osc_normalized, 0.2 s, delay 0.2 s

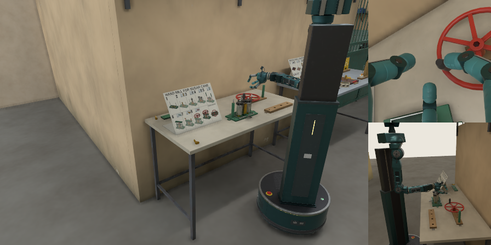R 350 372 213, 47 66 -58, 4 -67 -74, 40, tips 0 -28 152, 25 14 153, -24 14 153. Base. Camera -1750 505 797, 89 19 -41, 19 -98 -3

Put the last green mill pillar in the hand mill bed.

[0.174, -0.084, -0.025, -0.105, 0.141, -0.114, 0.46, 0.000, 0.000, 0.000, 0.000, 0.000, 0.000, 0.000, 0.000, 0.000, 0.000, 0.000, 0.000]
